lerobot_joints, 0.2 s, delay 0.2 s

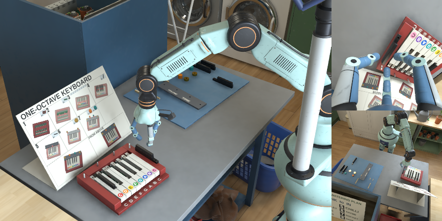R joints -44 46 78 -3 52 -47, 431 422 118, 0 2 -100, -4 100 2, 38, tips 0 -27 147, 23 14 147, -23 14 147. Torso joints 320. Base. Camera -490 1251 1140, 57 -57 -59, -70 -71 1
{"j1.pos": -44.0, "j2.pos": 45.7, "j3.pos": 78.5, "j4.pos": -2.8, "j5.pos": 52.2, "j6.pos": -46.8, "grip.pos": 27, "thumb_x.pos": 0.0, "thumb_y.pos": -27.0, "thumb_z.pos": 146.7, "index_x.pos": 23.1, "index_y.pos": 13.5, "index_z.pos": 146.8, "middle_x.pos": -23.1, "middle_y.pos": 13.6, "middle_z.pos": 146.6, "t1.pos": 320.4, "forward.pos": 0.0, "left.pos": 0.0, "turn_left.pos": 0.0}

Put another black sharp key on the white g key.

{"j1.pos": -44.5, "j2.pos": 46.6, "j3.pos": 77.2, "j4.pos": -3.7, "j5.pos": 53.2, "j6.pos": -45.9, "grip.pos": 22, "thumb_x.pos": 0.0, "thumb_y.pos": -22.0, "thumb_z.pos": 146.7, "index_x.pos": 18.1, "index_y.pos": 10.5, "index_z.pos": 146.8, "middle_x.pos": -19.1, "middle_y.pos": 10.6, "middle_z.pos": 146.5, "t1.pos": 320.4, "forward.pos": 0.2, "left.pos": -0.2, "turn_left.pos": 0.0}
